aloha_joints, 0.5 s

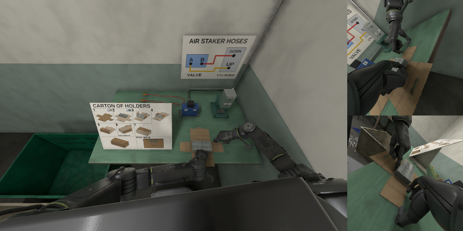R joints 5 42 -17 67 92 -68 -100, 389 -337 11, 2 9 -100, 21 97 9, 24, tips 13 14 91, 14 65 92, 5 36 63, -8 34 56, -18 33 50. L joints 24 -4 -92 74 -14 -54 65, 304 -199 10, 7 -5 -100, -78 62 -9, 0, tips 28 -66 79, 24 -92 102, 4 -34 54, -8 -32 49, -18 -32 46. Torso joints 880. Base. Camera 124 -12 740, 57 -7 -82, -12 -99 0
[0.424, -0.069, -1.605, 1.293, -0.236, -0.948, 1.129, 0.00, 0.028, -0.066, 0.079, 0.024, -0.092, 0.102, 0.004, -0.034, 0.054, -0.008, -0.032, 0.049, -0.018, -0.032, 0.046, 0.086, 0.738, -0.299, 1.177, 1.609, -1.180, -1.746, 0.30, 0.013, 0.014, 0.091, 0.014, 0.065, 0.092, 0.005, 0.036, 0.063, -0.008, 0.034, 0.056, -0.018, 0.033, 0.050, 0.880, 0.000, 0.000, 0.000]

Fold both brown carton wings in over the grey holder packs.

[0.419, -0.038, -1.607, 1.339, -0.241, -0.964, 1.128, 0.00, 0.028, -0.065, 0.079, 0.024, -0.093, 0.101, 0.004, -0.034, 0.054, -0.008, -0.032, 0.049, -0.018, -0.032, 0.046, 0.100, 0.733, -0.309, 1.152, 1.608, -1.200, -1.779, 0.29, 0.013, 0.014, 0.091, 0.013, 0.065, 0.092, 0.006, 0.036, 0.063, -0.008, 0.034, 0.055, -0.018, 0.033, 0.050, 0.880, 0.000, 0.000, 0.000]
